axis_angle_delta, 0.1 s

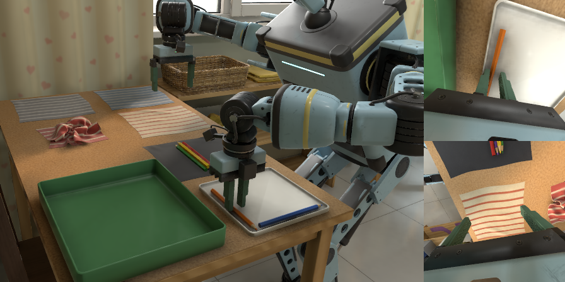R 451 -270 144, 1 0 -100, 100 0 1, 110. L 549 220 23, -1 1 -100, -100 1 1, 21. Base. Camera 1028 847 506, -50 -77 -40, -85 53 5

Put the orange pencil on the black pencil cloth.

right position: 0.0 0.0 0.0
left position: -0.1 0.0 -0.2
